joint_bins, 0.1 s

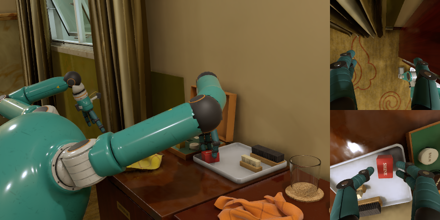R joints 141 64 -88 92 110 -92 -19, 563 -147 46, 0 0 -100, 24 97 0, 49, tips 0 -34 146, 12 32 146, -12 33 146. L joints 146 141 -88 139 -79 88 -60, 358 421 41, 33 0 -94, 1 -100 0, 126, tips 0 75 145, 12 -74 147, -12 -74 147. Torso joints 241. Base. Camera -139 -1131 520, 46 85 -26, 87 -50 -7

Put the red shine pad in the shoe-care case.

127 128 128 128 128 128 128 99 128 128 128 128 128 128 128 128 128 128 128 128 128 128 128 128 255 128 128 128 128 128 128 128 128 128 128 128 128 128
